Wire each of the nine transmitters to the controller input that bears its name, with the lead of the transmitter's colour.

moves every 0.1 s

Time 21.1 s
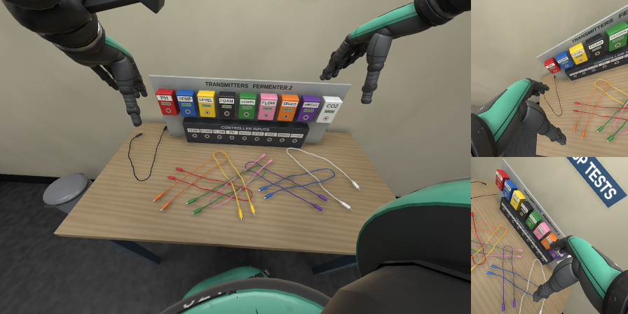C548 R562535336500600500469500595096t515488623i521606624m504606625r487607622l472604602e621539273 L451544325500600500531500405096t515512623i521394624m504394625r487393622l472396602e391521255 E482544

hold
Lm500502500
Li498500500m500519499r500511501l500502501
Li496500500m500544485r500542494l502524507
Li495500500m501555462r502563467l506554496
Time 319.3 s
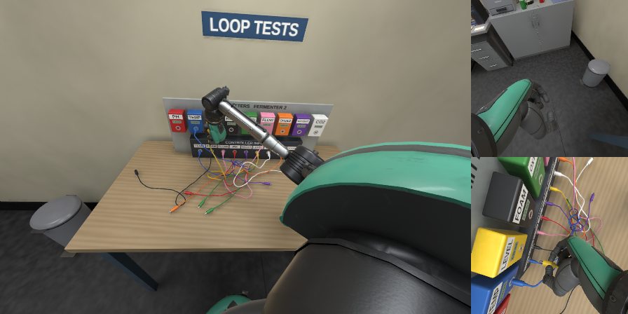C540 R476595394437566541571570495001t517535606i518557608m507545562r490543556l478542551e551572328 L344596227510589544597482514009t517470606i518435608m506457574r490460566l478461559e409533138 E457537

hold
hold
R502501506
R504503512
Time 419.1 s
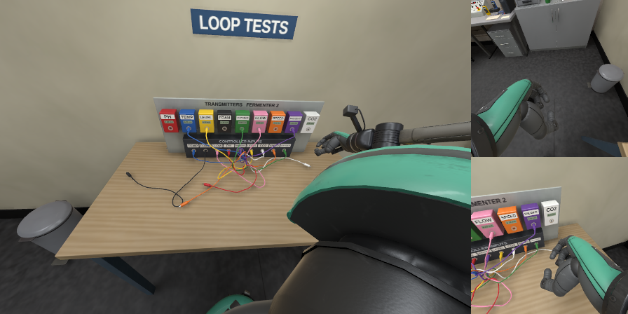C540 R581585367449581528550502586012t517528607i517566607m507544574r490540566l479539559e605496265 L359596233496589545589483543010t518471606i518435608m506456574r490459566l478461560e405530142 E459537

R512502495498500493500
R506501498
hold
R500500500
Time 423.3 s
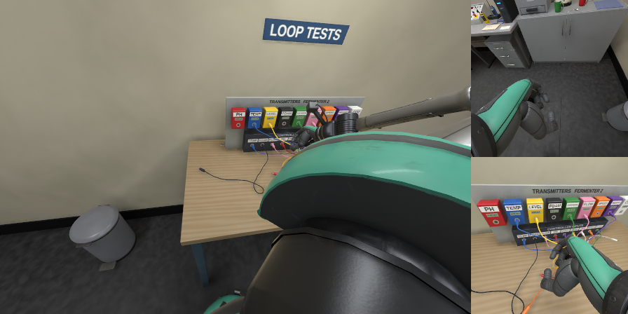C540 R560587378452586518534500594012t517528607i517566607m507544574r490540566l479539559e595494283 L360596208488589543580483558010t518471606i518435608m506456574r490459566l478461560e422530126 E449537

hold
hold
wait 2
R500501500t500501499
R500507503t500502499i500499500
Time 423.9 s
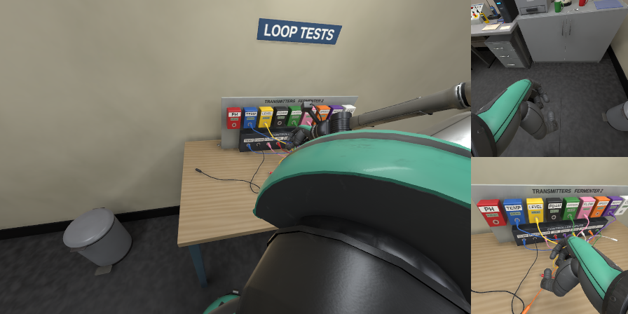C540 R557587379451586517533500594012t517528607i517566607m507544574r490540566l479539559e595495284 L361596206487589543579483559010t518471606i518435608m506456574r490459566l478461560e423530125 E448537

R500516506t500504499i500497499m500500498r500500497l500501498
R500528509t500501500i500499500m499500500r499500500l500501500e518536509
R500539510t500501500i500499500r499500500e521547510
R500544510501500500500t500499500m500500501r500500501e519552510
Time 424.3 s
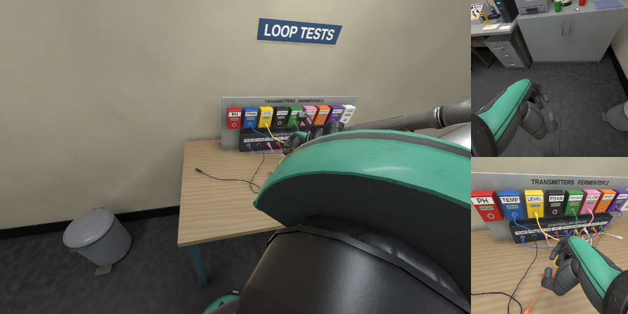C540 R557598382451586517533500594009t517530606i518564607m506544573r490540565l478539559e601508288 L361596206488589543579482559010t518471606i518435608m506456574r490459566l478461560e423530125 E448537

R500544509t500498500i500501500e515553509
R500544508501500499500i500502500m500500501r500500501e511555506
R500543508t500498500r500500501e507554504
R499539506e503547502
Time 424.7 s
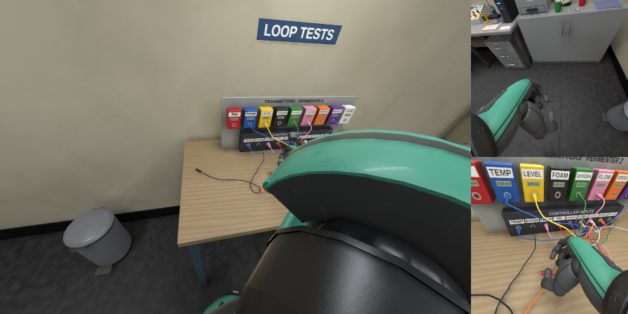C540 R558615386452586518532499595011t517529606i518565607m506544574r490540566l478540559e606530291 L361596206487589543579483559010t518471606i518435608m506456574r490459566l478461560e423530125 E448537

R499532504e500539501
R500525502e499528500
R500517501e499517500
R500509500e499508501
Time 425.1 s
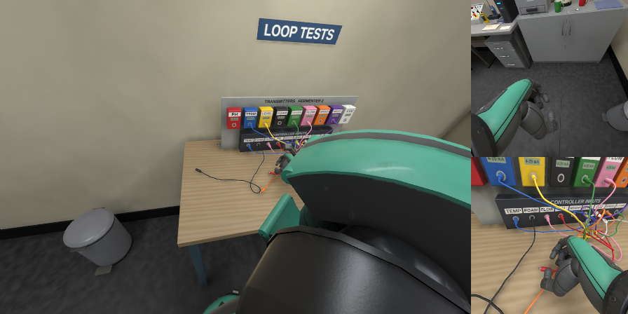C540 R558628387452586518532499595012t517528606i518566607m506544574r490540566l478540559e605542292 L361596206487589543579483559010t518471606i518435608m506456574r490459566l478461560e423530125 E448537

Re500503499
hold
hold
R500500502t500501500i500499500
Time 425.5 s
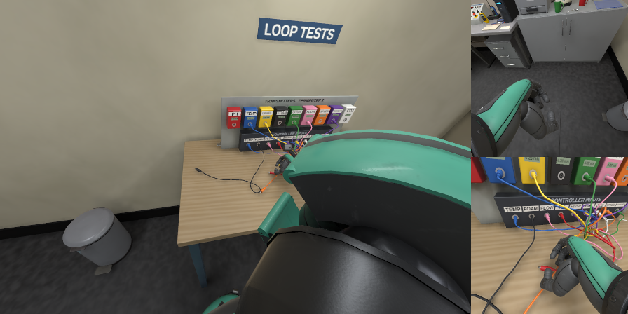C540 R558629387452586518533499595012t517528606i518566607m506544574r490540566l478540559e606543291 L361596206487589543579483559010t518471606i518435608m506456574r490459566l478461560e424530125 E448537

R499501503500501500500t500502500i500498500m500500499r500500499
R499503504t500501500i500499500m501500500r500500499
R499505504500501500500t500502499i500498499m500500499
R499506505500502500500t500500501i500500501m500500501r500500501
